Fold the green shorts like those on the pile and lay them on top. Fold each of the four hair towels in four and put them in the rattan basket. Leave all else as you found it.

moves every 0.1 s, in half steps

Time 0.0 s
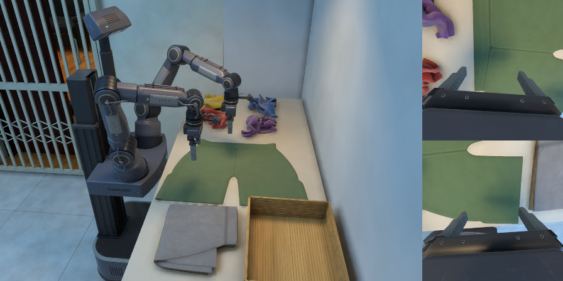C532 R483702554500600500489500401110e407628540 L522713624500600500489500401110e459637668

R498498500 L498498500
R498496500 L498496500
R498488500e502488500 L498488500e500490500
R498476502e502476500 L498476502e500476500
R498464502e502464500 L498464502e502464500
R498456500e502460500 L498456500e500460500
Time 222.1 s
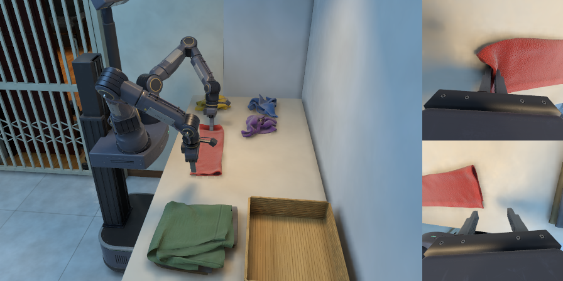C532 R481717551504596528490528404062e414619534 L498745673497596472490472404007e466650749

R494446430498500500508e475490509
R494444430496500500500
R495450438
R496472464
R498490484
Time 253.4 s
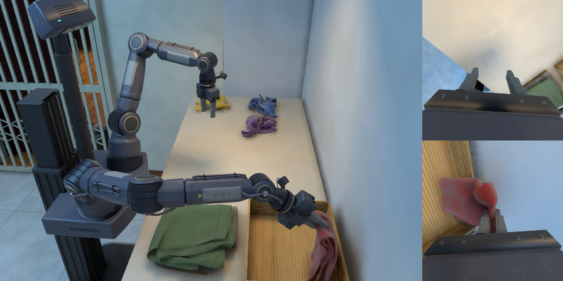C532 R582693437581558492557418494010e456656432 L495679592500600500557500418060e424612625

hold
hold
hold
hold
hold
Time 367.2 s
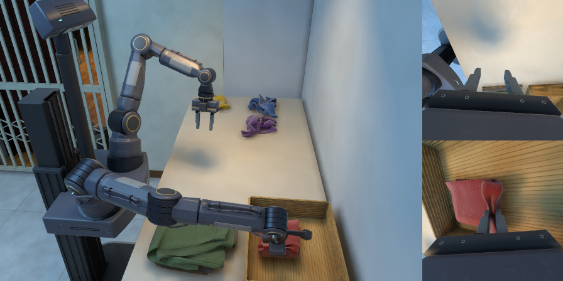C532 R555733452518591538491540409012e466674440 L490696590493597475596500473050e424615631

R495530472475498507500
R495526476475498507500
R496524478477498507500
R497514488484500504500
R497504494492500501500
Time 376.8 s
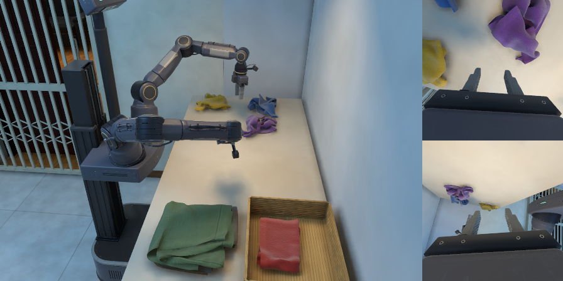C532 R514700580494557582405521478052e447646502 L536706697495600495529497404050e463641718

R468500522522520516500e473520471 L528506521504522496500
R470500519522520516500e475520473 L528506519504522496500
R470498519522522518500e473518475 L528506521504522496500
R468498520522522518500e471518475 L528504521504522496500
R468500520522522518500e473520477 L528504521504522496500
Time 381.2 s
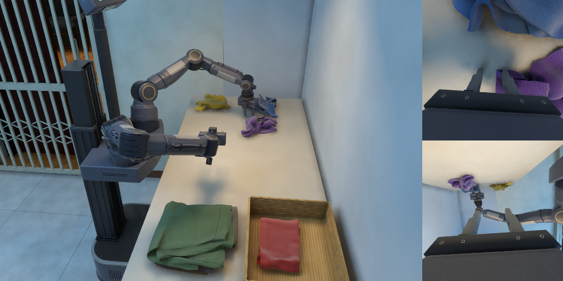C532 R502700589510531595401500510052e436654492 L552745711510599514583499444040e474659717

L499504526
L499504524502498502500
L499504524
L499504524e501516506
L498494522
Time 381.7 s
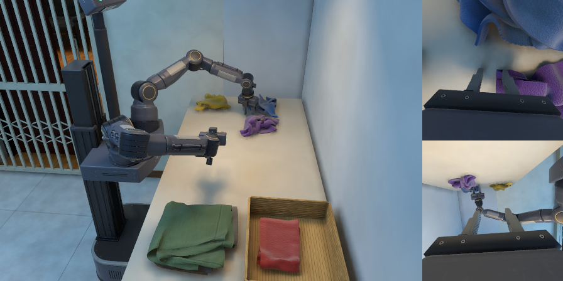C532 R503700589510531595401500510052e436654492 L553745717510598514583499445040e474661718

L498476514
L498460504
L498448498
L498458498
L498476500
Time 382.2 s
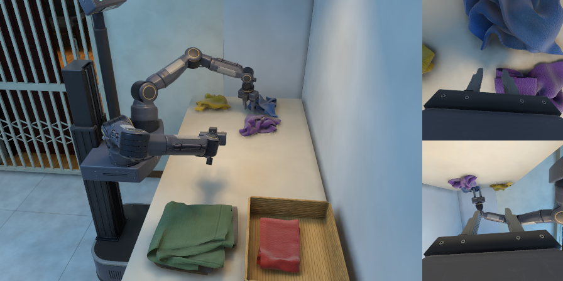C532 R503700589510531595400500510052e436654492 L553736719510598515583500445040e472656718

hold
hold
L497500492496512502500
L496500486495524507503
L496500482493530509500
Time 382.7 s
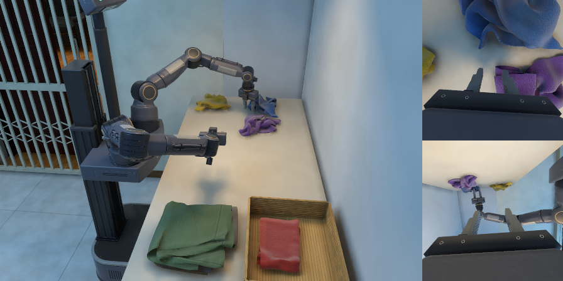C532 R503700589510531595401500510052e436654492 L553736717508599512579501438040e472657718

L496500482491528511505
L496502482491528511500
L496500482493528509500
L496500480493530509500
L494502483493528509500
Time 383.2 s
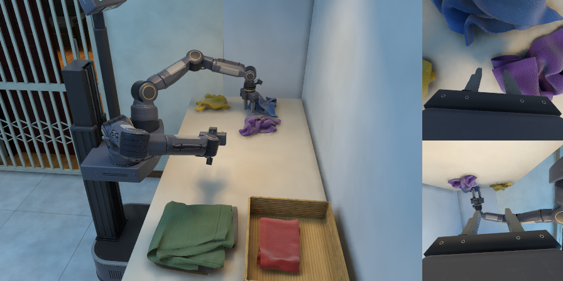C532 R503700589510531595401500510052e436654492 L552736713501600504560502420045e475660716

L497514490494516505500e508524499
L498524496498506502500
L498532500
L498528500
L498520500
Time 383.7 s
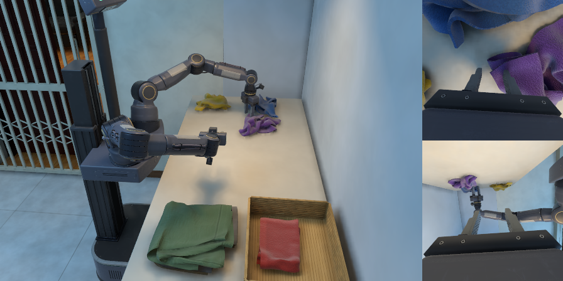C532 R503700589510531595401500510052e436654492 L552742711499600502553502415045e476665716

hold
hold
hold
hold
L498496500511500505495
L498494500519500510488
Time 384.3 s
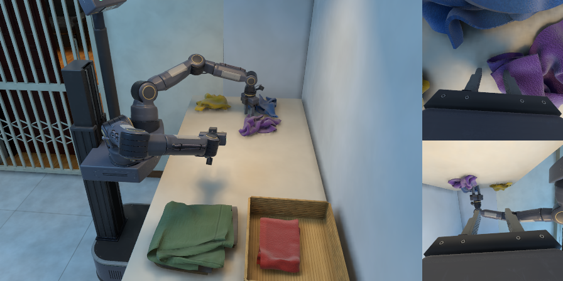C532 R503700589510531595401500510052e436654492 L552743712498600504553504416045e477665715

L500496496515500510500
L501500494507500505482
L502502496
L501502494500500500492
L503500492
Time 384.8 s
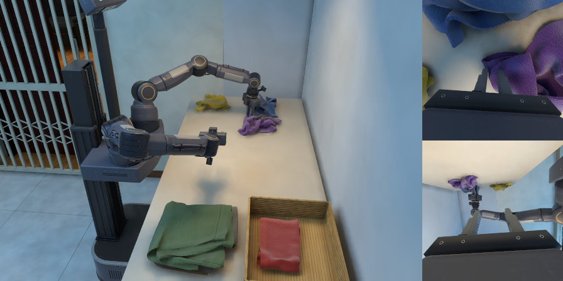C532 R503700589510531595401500510052e436654492 L553743710493599511553513416019e481666711

L503500492500500500494
L503500494
L501500494500500500496
L501500494
L501500494500500498495
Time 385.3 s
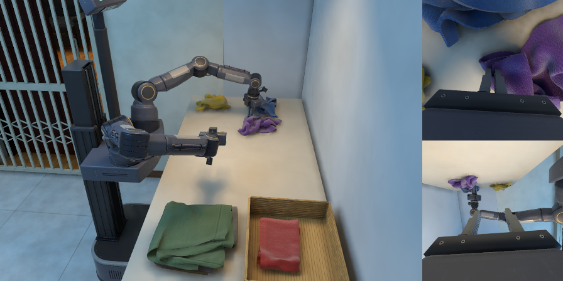C532 R503700589510531595401500510052e436654492 L554743709493599511553513416007e482666709

L503500494
L501500494500500500500
hold
L500500496
hold
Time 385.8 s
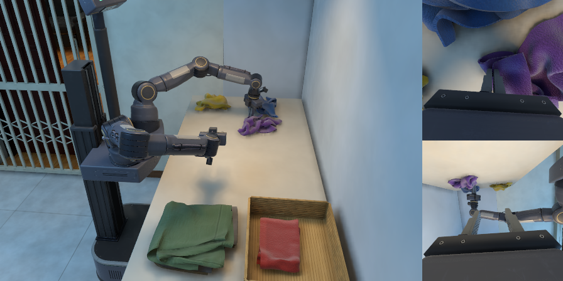C532 R503700589510531595401500510052e436654492 L555743707493599511553513416003e482666709

hold
L498500500
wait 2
L495472490496506496500
L490442483493512493500e472464523
L488424479493516489500
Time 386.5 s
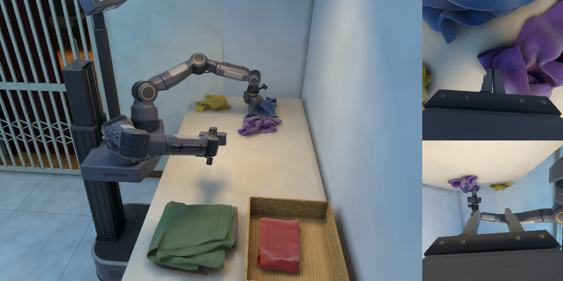C532 R503700589510531595400500510052e436654492 L554736705497600508549508413003e480663711

L488426479493518489500
L489426477491518491500
L487424475491518491500
L479422474495522492500
L471416473499530492500e463450510
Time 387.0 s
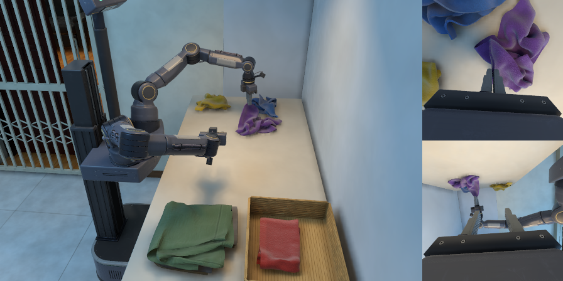C532 R503700589510531595400500510052e436654492 L550717699507600502532500405003e471650715

L466410469499534494500e461452508
L466410468499536494500e462456506
L468412467499534494500e464458502
L468410467499534492500e464458500
L466410469499536492500e464460498
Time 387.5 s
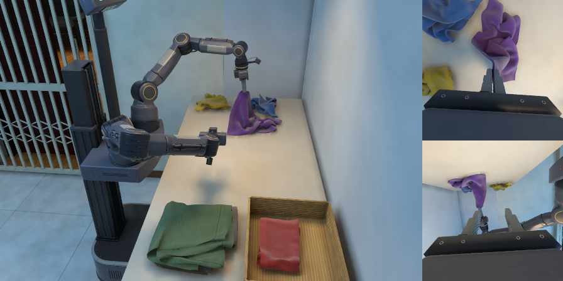C532 R503700589510531595400500510052e436654492 L542694691514599499502499400003e460637717

L466410469499536494500e467462494
L466408468501536494500e469464491
L466412469501534494500e471468493
L466410468499534492500e471470493
L466410469499534492500e473472491
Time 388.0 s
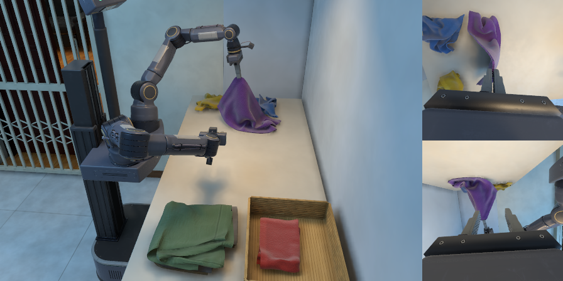C532 R503700589510531595400500510052e436654492 L533671683519598494471500404003e451628715

L464416470499534492500e475476491
L462418468499534492500e473476491
L462424470499532492500e475480491
L462424470499532492500e477480490
L462424470499532490500e481482492
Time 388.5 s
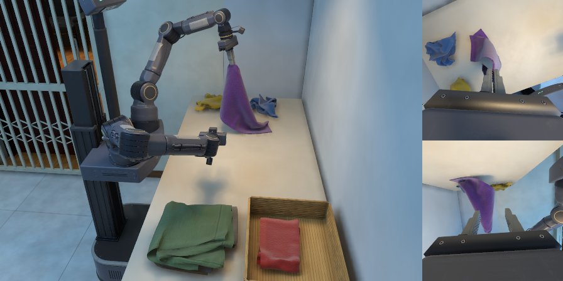C532 R503700589510531595400500510052e436654492 L524650675523596487444503417003e444621713

R498498500 L460420470499532490500
L460422470499534492500
L460422470499534492500
L460422468499532492500
L460424470499532490500
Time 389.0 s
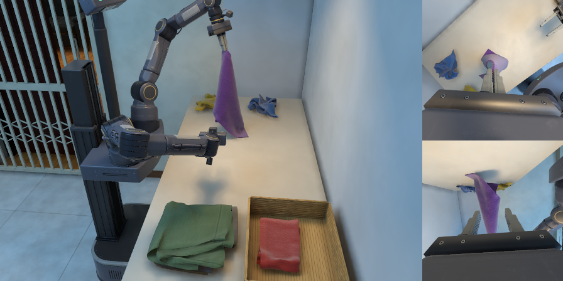C532 R503700589510531595401500510052e436654492 L515630667526594479423507437003e440617709

L469436473497528490500e505496489
L475446477495524490500e507500493
L479450478495522490500e507498491
L479450478497520488500e505494489
L479450476497520488500
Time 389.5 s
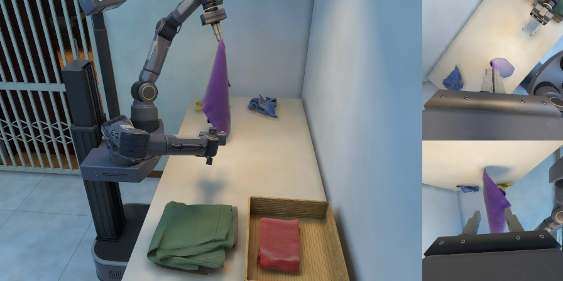C532 R503700589510531595401500510052e436654492 L509616660530591470412513454003e441615707

L479454478497520490500
L487472487497514494500
hold
hold
hold
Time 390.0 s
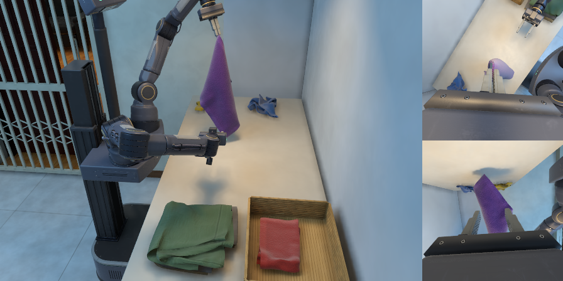C532 R503700589510531595401500510052e436654492 L507611658530589467409516461003e441615705

hold
hold
hold
hold
hold
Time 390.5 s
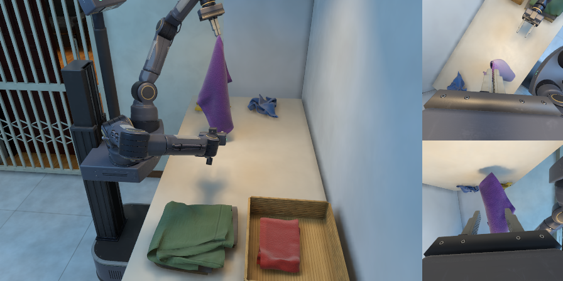C532 R503700589510531595401500510052e436654492 L507611658530589467409516461003e441615705

hold
hold
hold
hold
hold
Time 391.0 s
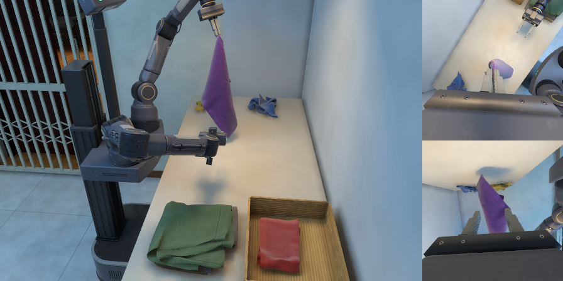C532 R503700589510531595401500510052e436654492 L507611658530589467409516461003e441615705

hold
hold
hold
hold
hold
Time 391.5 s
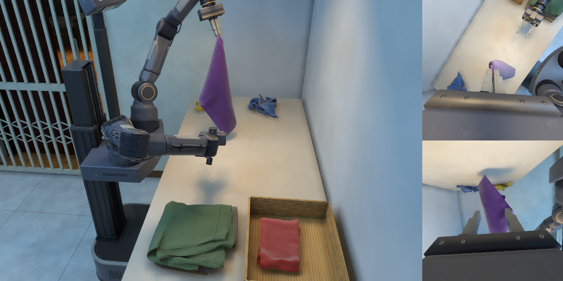C532 R503700589510531595401500510052e436654492 L507611658530589467409516461003e441615705

hold
hold
hold
hold
hold
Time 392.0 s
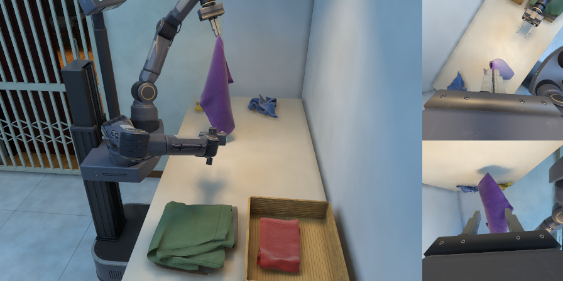C532 R503700589510531595401500510052e436654492 L507611658530589467409516461003e441615705

hold
hold
hold
hold
hold
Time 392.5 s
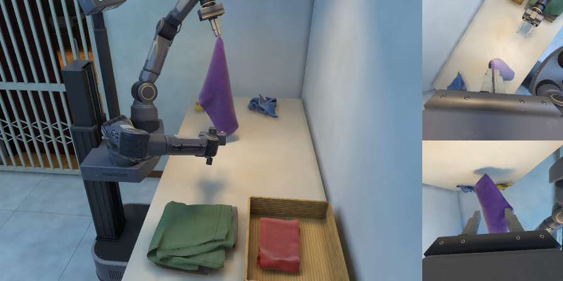C532 R503700589510531595401500510052e436654492 L507611658530589467409516461003e441615705

hold
hold
hold
hold
hold
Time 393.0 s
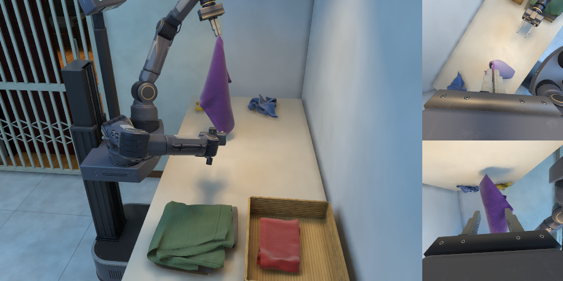C532 R503700589510531595401500510052e436654492 L507611658530589467409516461003e441615705

hold
hold
hold
hold
hold
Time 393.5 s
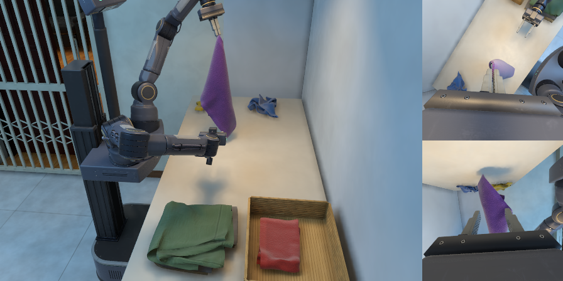C532 R503700589510531595401500510052e436654492 L507611658530589467409516461003e441615705

hold
hold
hold
hold
hold
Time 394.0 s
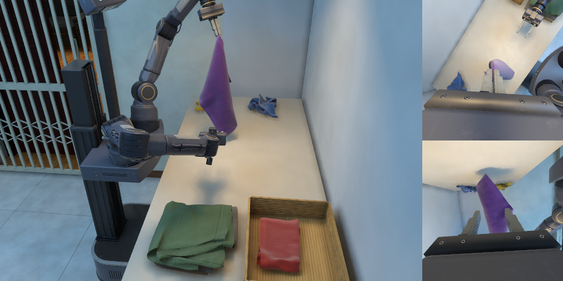C532 R503700589510531595401500510052e436654492 L507611658530589467409516461003e441615705

hold
hold
hold
hold
hold
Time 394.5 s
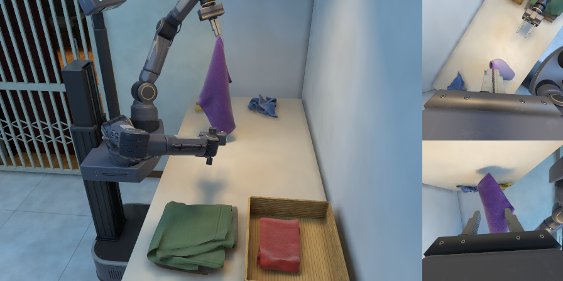C532 R503700589510531595401500510052e436654492 L507611658530589467409516461003e441615705

hold
hold
hold
hold
hold
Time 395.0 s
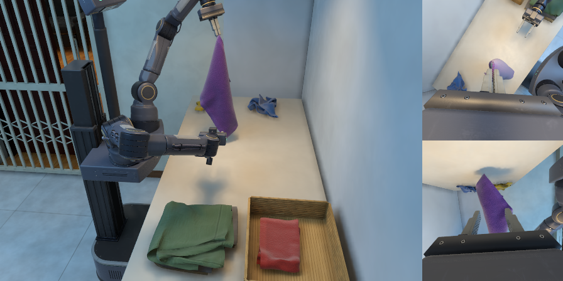C532 R503700589510531595401500510052e436654492 L507611658530589467409516461003e441615705

hold
hold
hold
hold
hold
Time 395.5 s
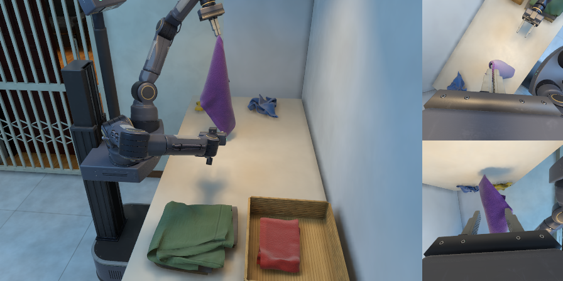C532 R503700589510531595401500510052e436654492 L507611658530589467409516461003e441615705

hold
hold
hold
hold
hold
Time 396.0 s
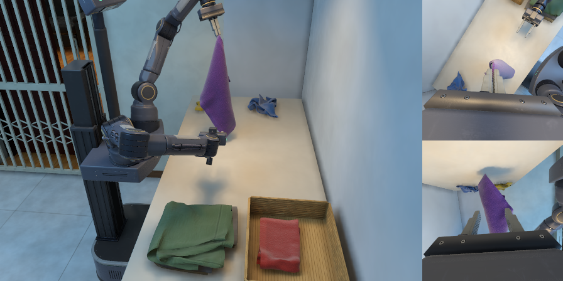C532 R503700589510531595401500510052e436654492 L507611658530589467409516461003e441615705

hold
hold
hold
hold
hold
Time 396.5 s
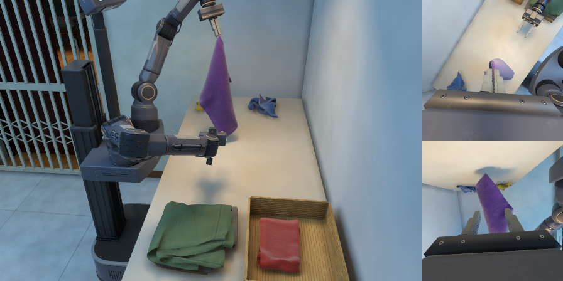C532 R503700589510531595401500510052e436654492 L507611658530589467409516461003e441615705

hold
hold
hold
hold
hold
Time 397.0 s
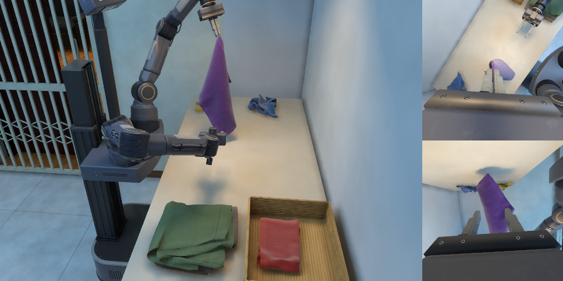C532 R503700589510531595401500510052e436654492 L507611658530589467409516461003e441615705

hold
hold
hold
hold
hold
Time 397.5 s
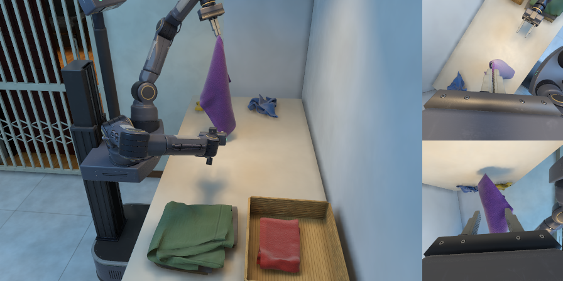C532 R503700589510531595401500510052e436654492 L507611658530589467409516461003e441615705

hold
hold
hold
hold
hold
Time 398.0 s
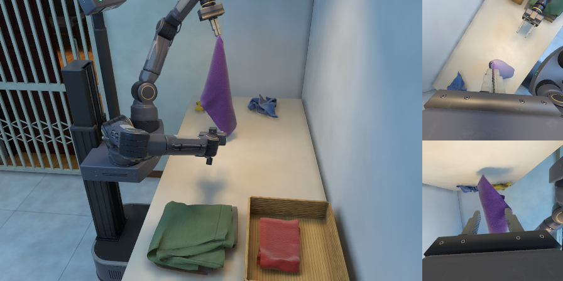C532 R503700589510531595401500510052e436654492 L507611658530589467409516461003e441615705

hold
hold
hold
hold
hold
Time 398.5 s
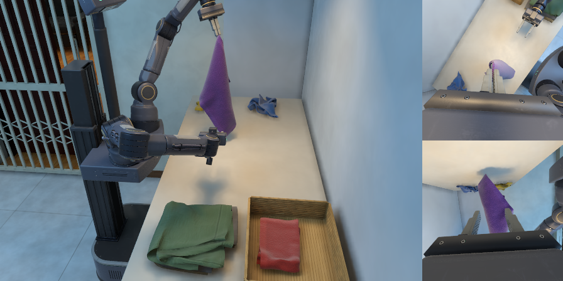C532 R503700589510531595401500510052e436654492 L507611658530589467409516461003e441615705

hold
hold
hold
hold
hold
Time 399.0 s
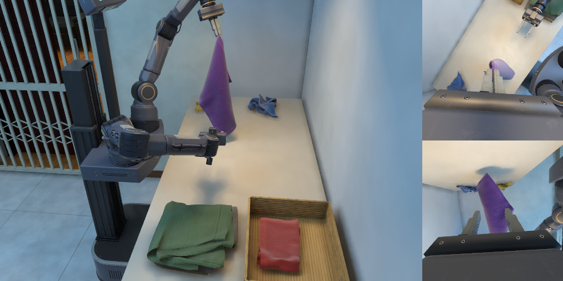C532 R503700589510531595401500510052e436654492 L507611658530589467409516461003e441615705

hold
hold
L496498502504504500500
L496498502508510499500e503496490
L498500500510512497500
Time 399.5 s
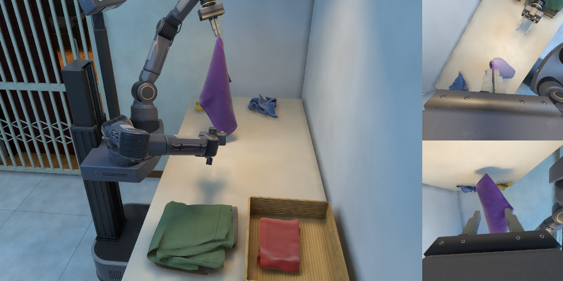C532 R503700589510531595401500510052e436654492 L507611658529590468408517465003e442614704

L498500498512514497500
L496500500512514497500e502492484
L498498500514516498500e498490478
L496498500514516496500
L498498500516518496500e502490482
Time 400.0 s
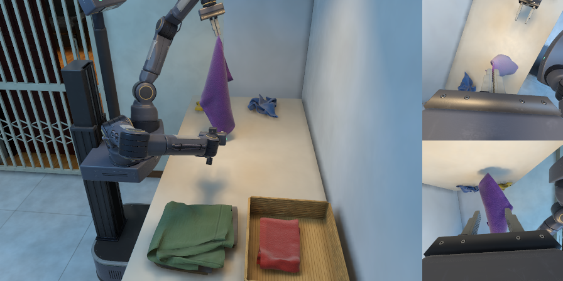C532 R503700589510531595401500510052e436654492 L507612658528593475405523480003e442612700

L498500502516520496500
L498498500518522496500e499488476
L498500500520522496500e491484473
L496498500520522496500e487482471
L496498502518522496500e489484473
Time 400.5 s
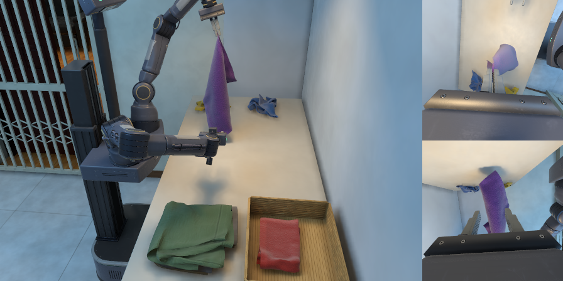C532 R503700589510531595401500510052e436654492 L507612658527595486404527503003e441609694

L498498502518522496500e489486473
L498498502520524496500e491486473
L498498502522524496500e493488477
L498498502522524496500
L498498502522524496500e498494482
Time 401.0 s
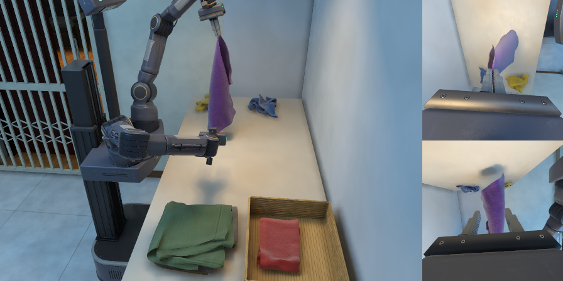C532 R503700589510531595401500510052e436654492 L507611658528596497408528528003e438606688

L500498500522526498500
L500496500522524496500
L500498500520524496500
L498498502520526496500
L498498502520524496500
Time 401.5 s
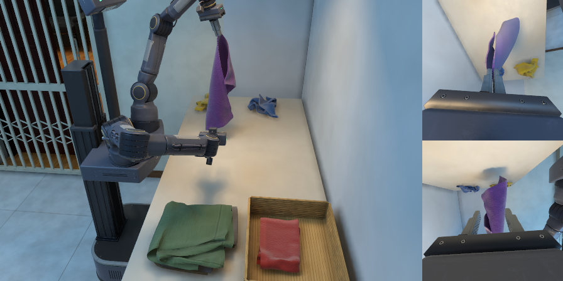C532 R503700589510531595401500510052e436654492 L508611658532594508418523552003e438605686

L500498502522524496500
L500496500520524496500
L500496500518522496500
L500498500518520496500
L500498502518520498500
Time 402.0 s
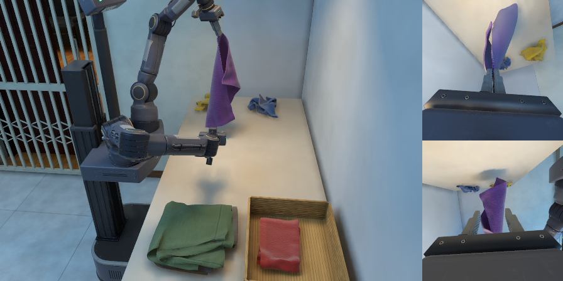C532 R503700589510531595401500510052e436654492 L509611658538591518431515571003e437605686

L500498500518520498500
L500498500516520496500
L500496500514518496500
L498496502514516496500
L500498500514514498500
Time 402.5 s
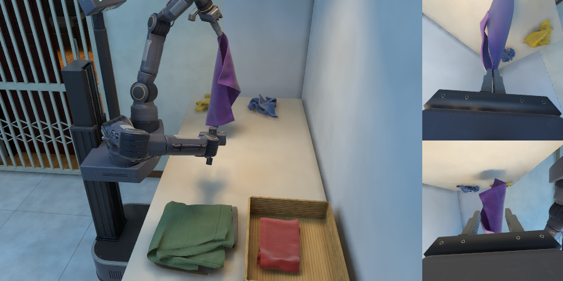C532 R503700589510531595401500510052e436654492 L509610658543587524444506582003e435604686

L498498500512514499500
L500496500510512497500
L498496502508512497500
L498498502506508499500
hold
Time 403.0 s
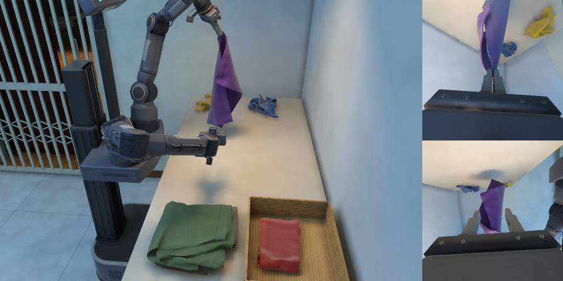C532 R503700589510531595401500510052e436654492 L509610658546585526451500587003e434604686

hold
hold
hold
hold
hold
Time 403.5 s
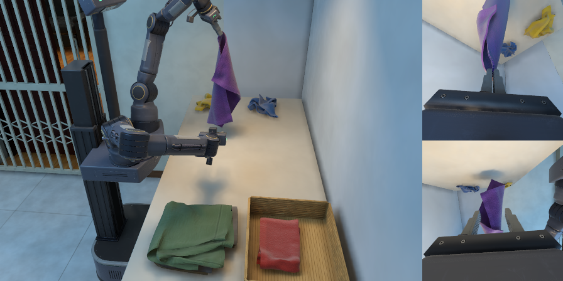C532 R503700589510531595401500510052e436654492 L510610658546585526451500587003e434604686

hold
hold
hold
hold
hold
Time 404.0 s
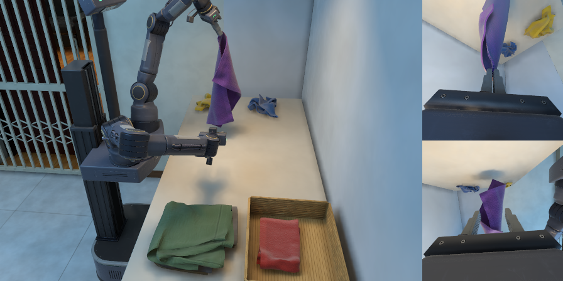C532 R503700589510531595401500510052e436654492 L510610658546585526451500587003e434604686

hold
hold
hold
hold
hold
